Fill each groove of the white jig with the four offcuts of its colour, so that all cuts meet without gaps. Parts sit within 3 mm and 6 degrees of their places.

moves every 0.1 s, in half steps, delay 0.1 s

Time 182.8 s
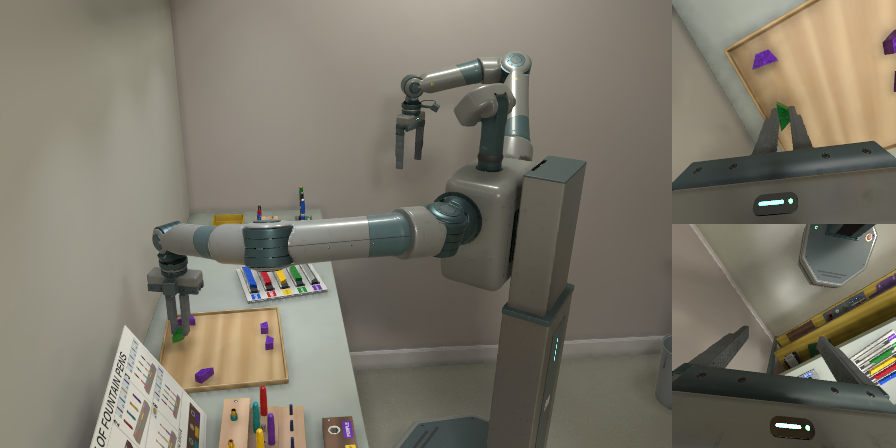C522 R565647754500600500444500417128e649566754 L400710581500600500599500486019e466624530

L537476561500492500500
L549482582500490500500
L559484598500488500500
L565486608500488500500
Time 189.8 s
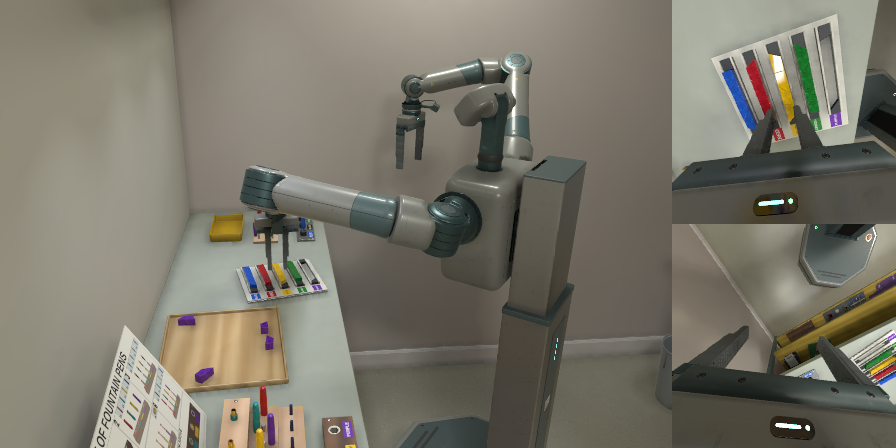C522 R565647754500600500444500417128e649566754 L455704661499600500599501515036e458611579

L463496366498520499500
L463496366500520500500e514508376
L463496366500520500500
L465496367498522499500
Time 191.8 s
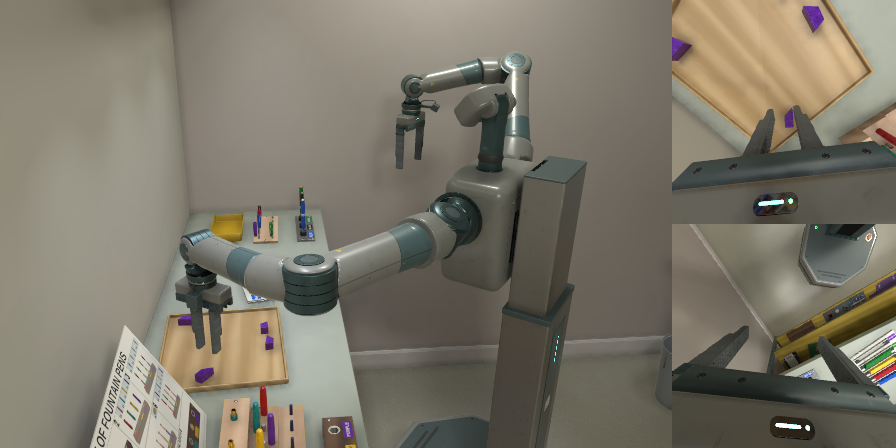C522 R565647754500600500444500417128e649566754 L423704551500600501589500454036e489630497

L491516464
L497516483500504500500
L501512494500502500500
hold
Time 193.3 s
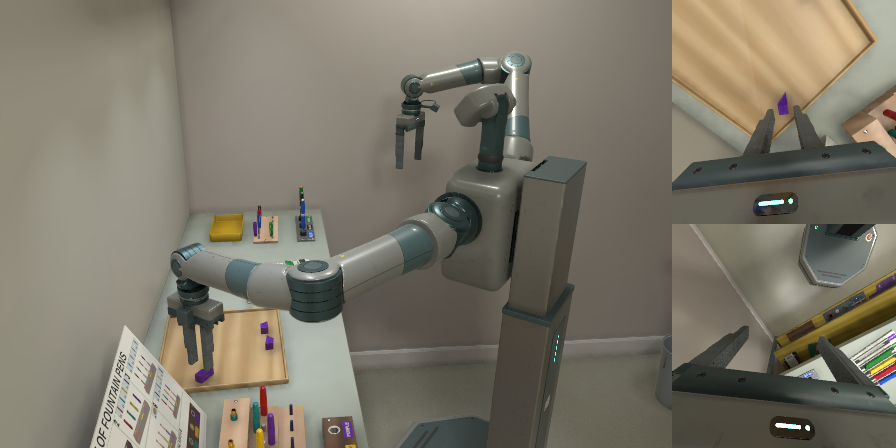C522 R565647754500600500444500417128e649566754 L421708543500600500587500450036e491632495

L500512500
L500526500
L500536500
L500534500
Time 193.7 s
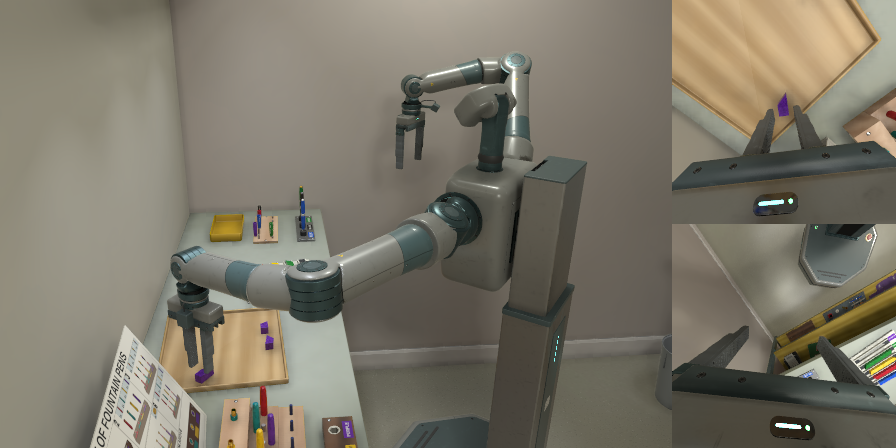C522 R565647754500600500444500417128e649566754 L421711543500600500587500450036e491632495

L503526499
L503514499
hold
L502500501
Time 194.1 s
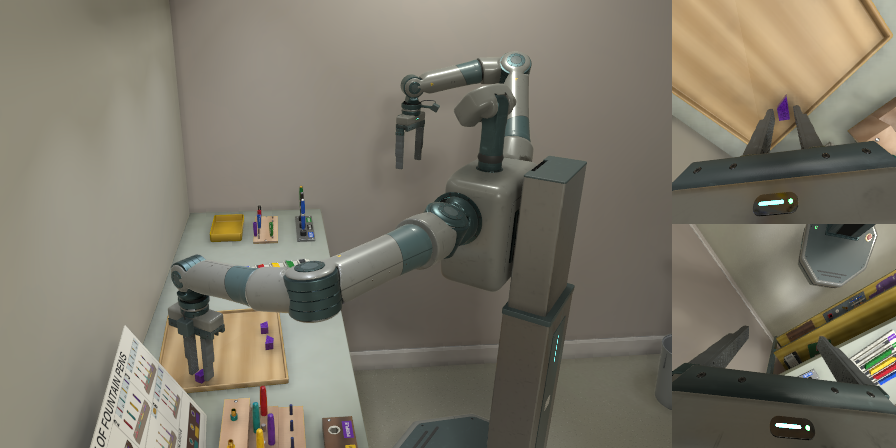C522 R565647754500600500444500417128e649566754 L421715543500600500587500450036e490632496

hold
L502498501500500500464
hold
hold
hold
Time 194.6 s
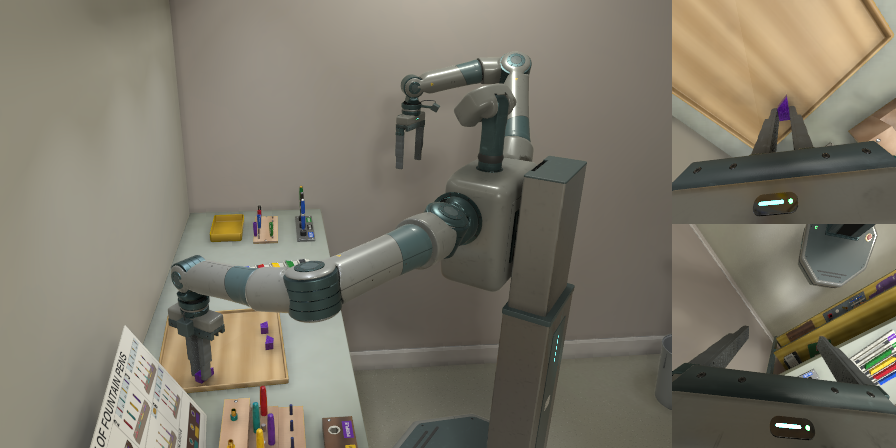C522 R565647754500600500444500417128e649566754 L421715543500600500587500450019e490632496

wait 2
L503486499
L503474499
L502456501
L505448504
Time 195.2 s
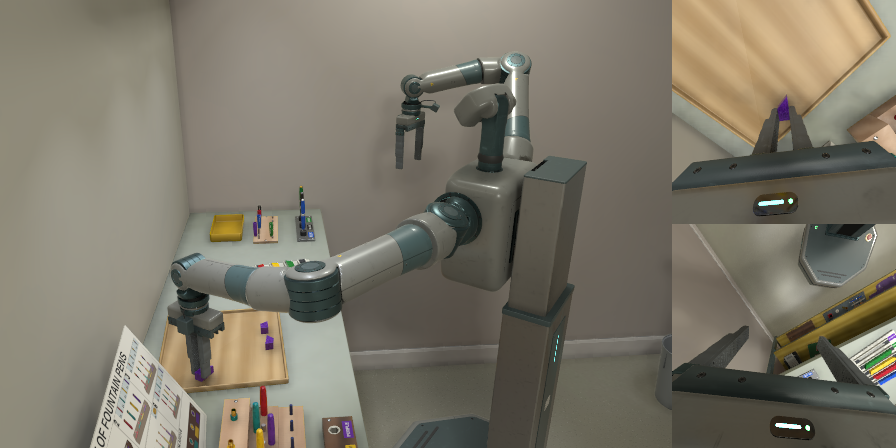C522 R565647754500600500444500417128e649566754 L421713543500600500587500450019e490632496

L511452519499508502500
L520464537500518500500
L533476565500534500500
L542482587500546500500
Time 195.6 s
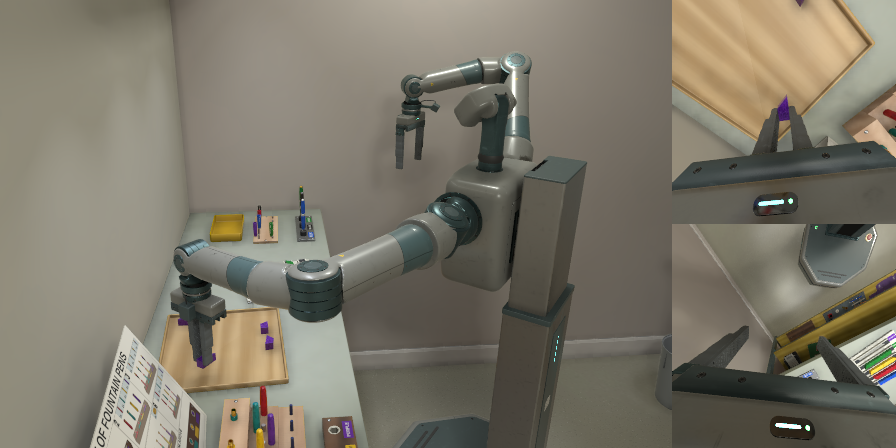C522 R565647754500600500444500417128e649566754 L422706546500600500583500445019e491632495

L553486606500554500500e472478531
L558488618500560500500e463472540
L560490623501562498500e461466543
L562490624501564498500
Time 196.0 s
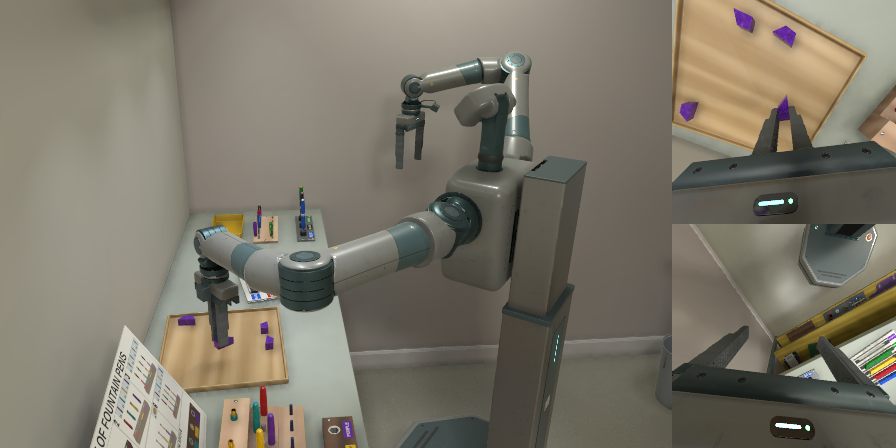C522 R565647754500600500444500417128e649566754 L430704564499600499562500422019e487629499

L562492624501564498500
L563494627501566498500
L563496625501566498500
L561496626503564499500e448466584
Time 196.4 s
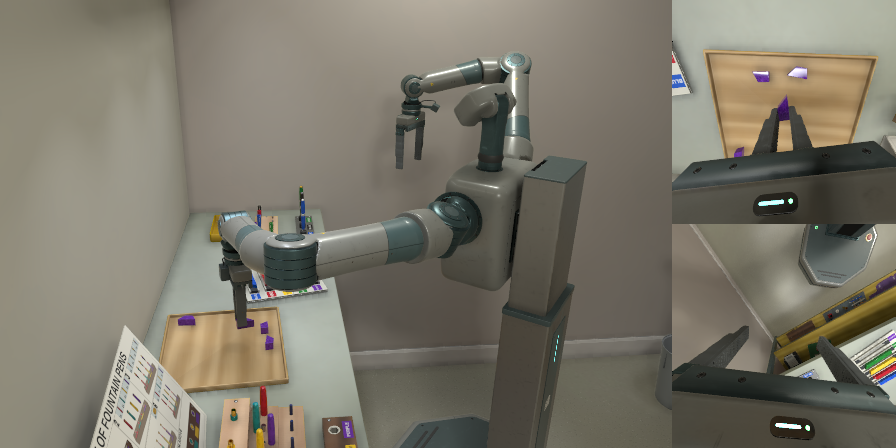C522 R565647754500600500444500417128e649566754 L440703585500600499528499404019e479624509

L562494624503564499500e449464591
L562494624502564501500
L562494624500564500500
L562496624500564500500
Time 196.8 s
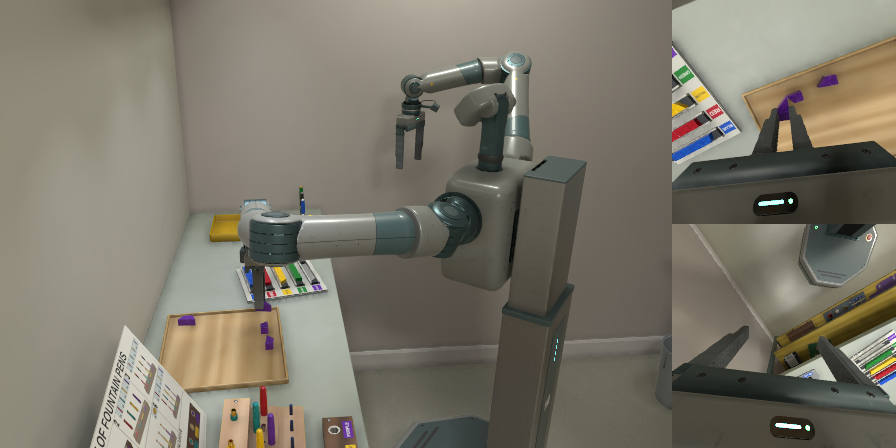C522 R565647754500600500444500417128e649566754 L449703604500600499495499400019e470618523

L559496625501564498500e457476619
L562496624501564498500e462478622
L562496624503564499500e469480627
L562496624503564499500e474486630
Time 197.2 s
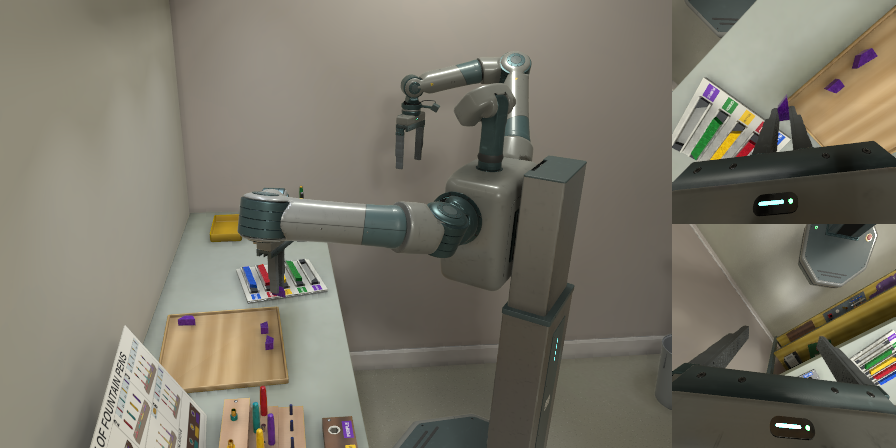C522 R565647754500600500444500417128e649566754 L460702628500600499454499411019e462614543

L560498623503564499500e480490631
L559496625502564501500e487494636
L560500623500564500500e493498637
L561500621500564500500e498504635
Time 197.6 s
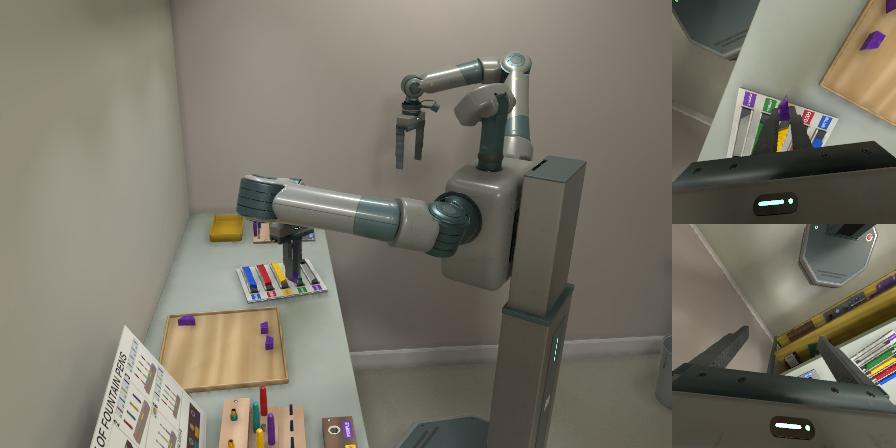C522 R565647754500600500444500417128e649566754 L470702649500600499425500434019e458611565

L554502609500558500500e504504620
L546504592503550499500e507508599
L534508566503536499500
L524510543503524499500
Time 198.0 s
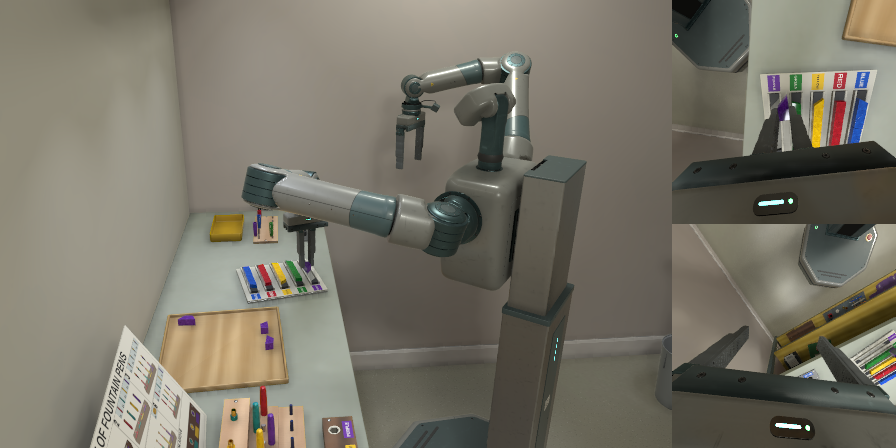C522 R565647755500600500444500417128e649566754 L478703666500600499409500460019e459611587

L512512521502512501500
L505512509
L502510501
hold
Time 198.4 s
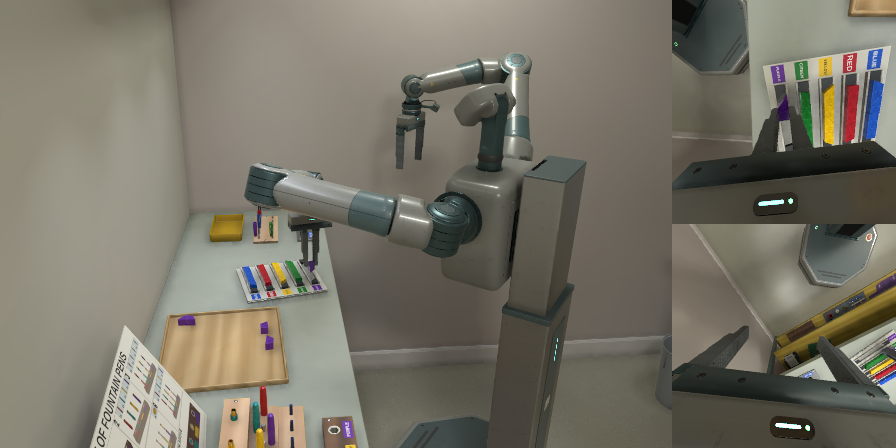C522 R565647754500600500444500417128e649566754 L481705672500600500405500470019e459613593

hold
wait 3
L500498496
L499498493
hold
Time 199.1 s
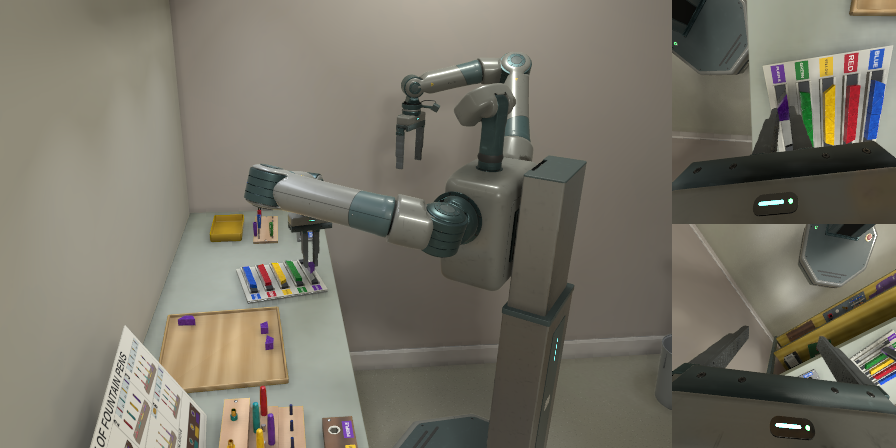C522 R565647754500600500444500417128e649566754 L481706671500600500405500470019e459614593

L500498496
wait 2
L503506499
L503516499
L503524499
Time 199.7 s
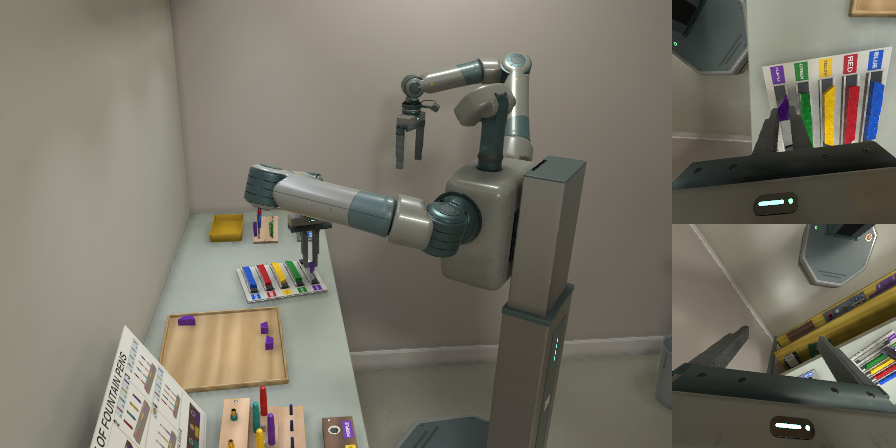C522 R565647754500600500444500417128e649566754 L480706671500600500405500470019e459614593

L501528498
L502528496
L503524495
L503518495
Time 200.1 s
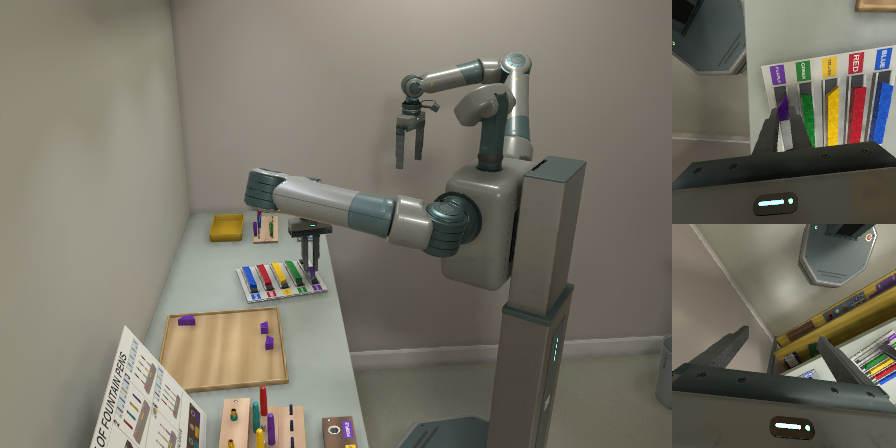C522 R565647754500600500444500417128e649566754 L481710671500600500405500469019e459617594

L504512493
L501508494
hold
hold
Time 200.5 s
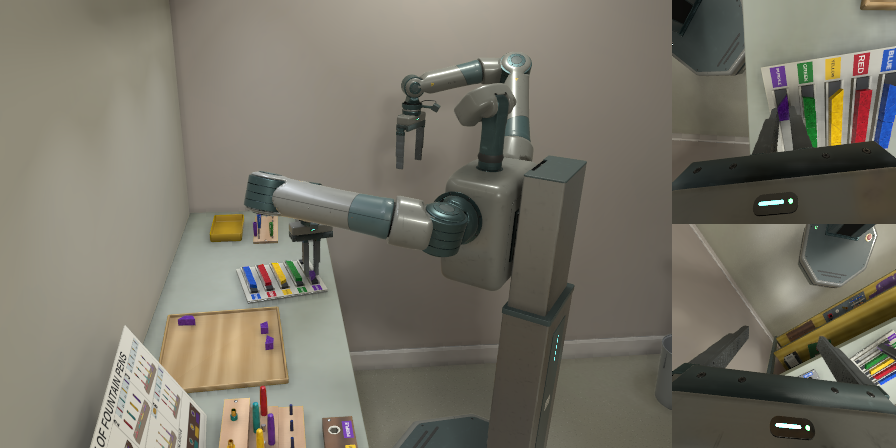C522 R565647754500600500444500417128e649566754 L481713671500600500405500470019e458618593

hold
L499500497500500500517
hold
hold
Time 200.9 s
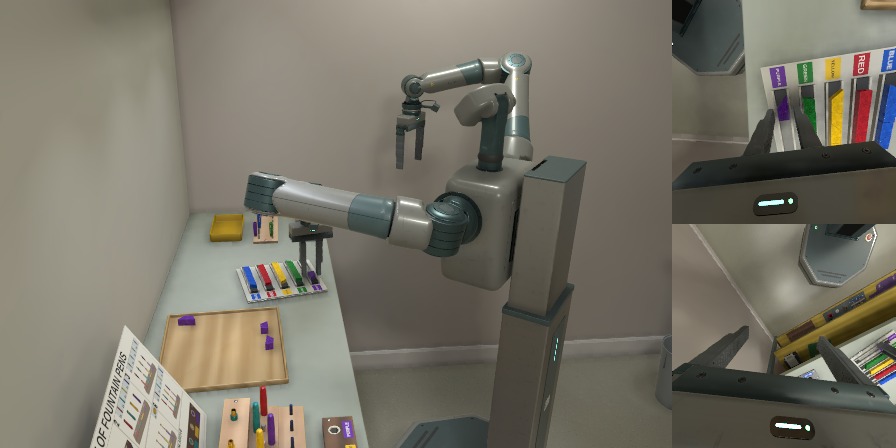C522 R565647754500600500444500417128e649566754 L481713671500600500405500470036e458618593

L502498496
L502486496
L502468496
L499456493500494500500
L495458484500484500500e502472483
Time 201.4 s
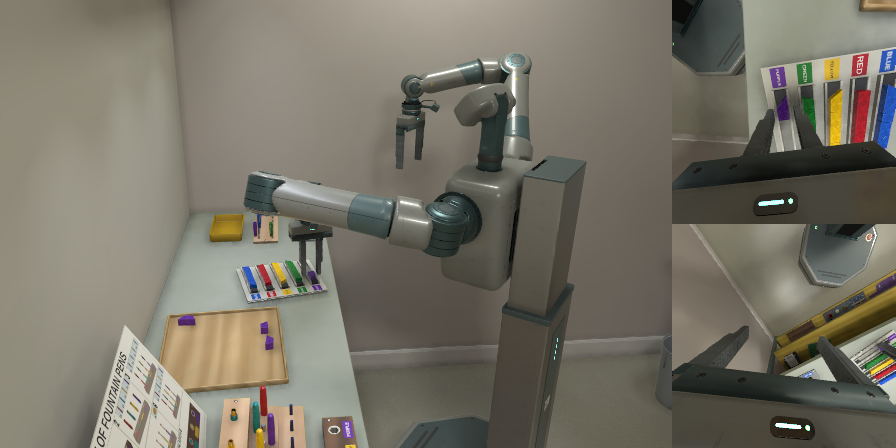C522 R565647754500600500444500417128e649566754 L481712670500600500405500470036e459617593

L488468470500466500500
L483476454500450500500
L478482440500434500500
L475484432500424500500
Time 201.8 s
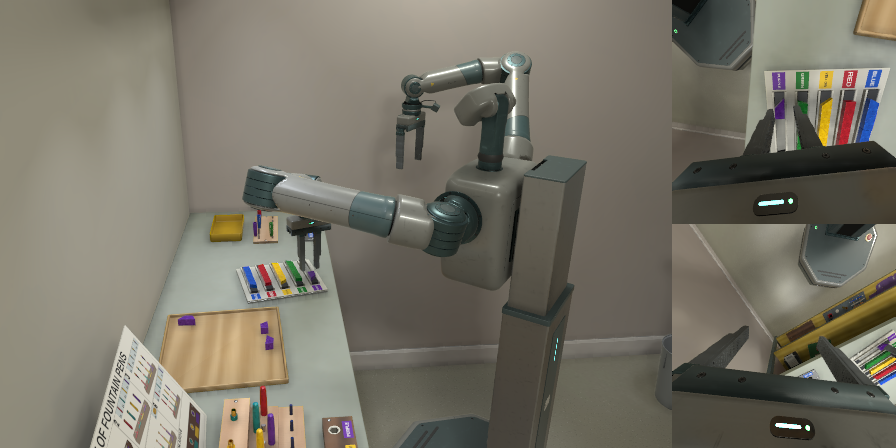C522 R565647754500600500444500417128e649566754 L480706667500600500411500455036e458613588

L474488427500418500500e499488430
L474490427500416500500e500488427
L474492427500416500500e502490428
L474494427500416500500e503496426
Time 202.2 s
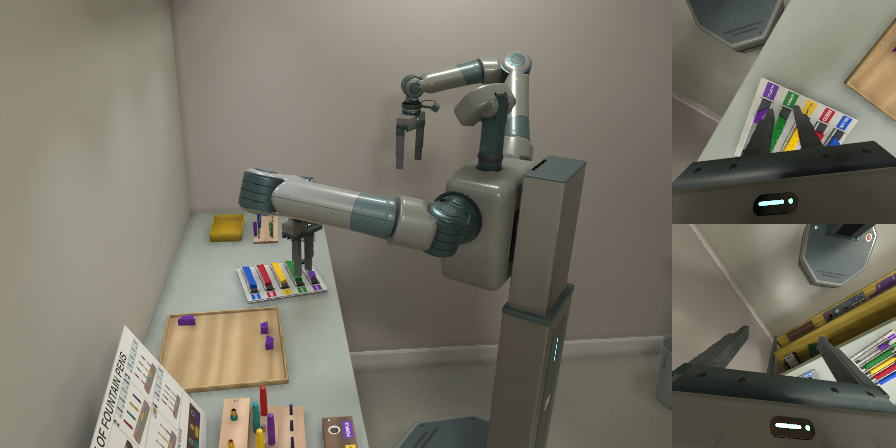C522 R565647754500600500444500417128e649566754 L475704655500600500440500420036e458611576

L474494427500416500500e505498427
L472496426500416500500e508498426
L472496426500416500500
L474496427500416500500
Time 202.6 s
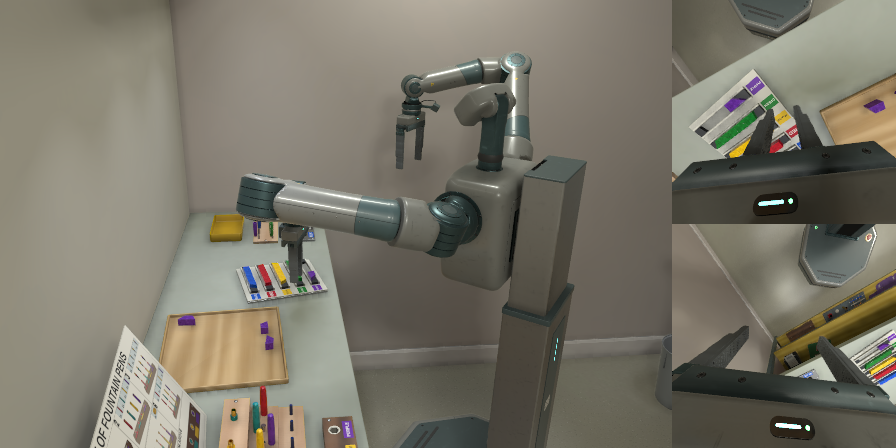C522 R565647754500600500444500417128e649566754 L471703645500600500480500402036e459610562

L474496427498414499500
L474498425498414499500
L474498427500414500500e517504433
L474498427500416500500
